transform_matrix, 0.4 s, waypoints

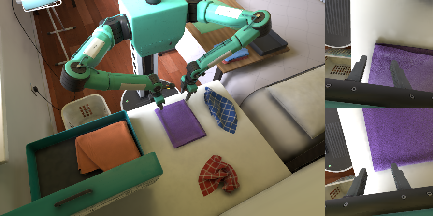R 413 -125 840, 1 15 -99, 100 -1 1, 50. L 413 45 838, 0 -14 -99, 100 -1 0, 49. Base. Camera 1031 -426 1847, -49 25 -84, 43 90 3
right matrix: 0.009 1.000 0.008 0.413 0.989 -0.010 0.150 -0.125 0.150 0.006 -0.989 0.840; gripper: 0.050
left matrix: 0.013 1.000 -0.003 0.413 0.990 -0.013 -0.138 0.045 -0.138 -0.001 -0.990 0.838; gripper: 0.049
base: 0.000 0.000 0.000

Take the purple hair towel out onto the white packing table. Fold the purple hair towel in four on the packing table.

right matrix: 0.005 0.996 0.089 0.409 0.989 -0.018 0.144 -0.128 0.145 0.087 -0.986 0.782
left matrix: 0.007 0.996 0.084 0.414 0.990 0.005 -0.138 0.043 -0.137 0.085 -0.987 0.781
